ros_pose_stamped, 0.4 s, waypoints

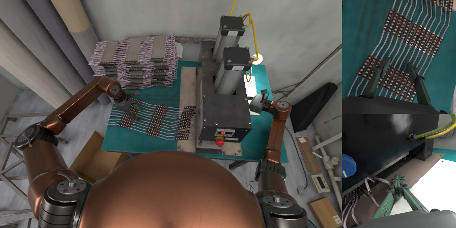R 672 -333 835, 51 77 -39, 83 -55 0, 0. L 520 229 824, 1 -31 -95, -100 0 -1, 57. Camera 85 4 1692, 46 3 -89, 7 -100 0
right_pose: {position: {x: 0.6715, y: -0.3326, z: 0.8349}, orientation: {x: -0.733, y: -0.395, z: -0.488, w: 0.261}}
right_gripper: {position: 0.0000}
left_pose: {position: {x: 0.5200, y: 0.2291, z: 0.8242}, orientation: {x: 0.698, y: -0.699, z: 0.113, w: 0.106}}
left_gripper: {position: 0.0570}

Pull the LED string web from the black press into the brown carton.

right_pose: {position: {x: 0.6531, y: -0.2940, z: 0.8314}, orientation: {x: -0.726, y: -0.393, z: -0.496, w: 0.268}}
right_gripper: {position: 0.0001}
left_pose: {position: {x: 0.5182, y: 0.2293, z: 0.8185}, orientation: {x: 0.699, y: -0.698, z: 0.110, w: 0.109}}
left_gripper: {position: 0.0568}
